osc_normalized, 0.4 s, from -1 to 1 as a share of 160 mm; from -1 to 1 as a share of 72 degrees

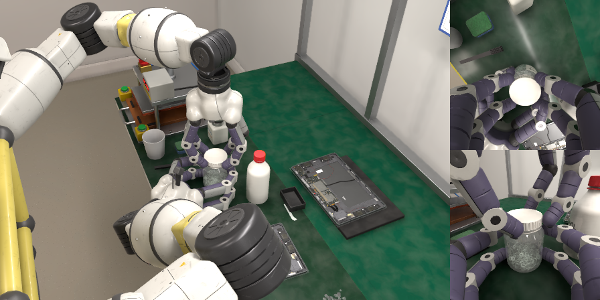R 664 263 48, 83 52 -18, 53 -85 1, 70, tips 30 -49 234, 29 46 234, -29 45 233, -29 -50 234. L 666 265 115, 0 0 -100, 88 -47 0, 41, tips 32 31 234, 29 -35 234, -29 -31 234, -29 33 234. Camera 316 -658 998, 29 70 -66, 92 -38 0

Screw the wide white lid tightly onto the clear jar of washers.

[0.000, 0.000, 0.000, 0.000, 0.000, 0.000, 0.46, 0.000, 0.000, 0.000, 0.000, -0.006, -0.001, 0.000, 0.000, 0.000, 0.000, 0.000, 0.000, 0.000, 0.000, 0.000, -0.001, 0.000, -0.006, 0.31, -0.016, 0.090, 0.002, 0.000, -0.064, 0.002, 0.000, -0.098, 0.001, 0.000, 0.078, 0.002]
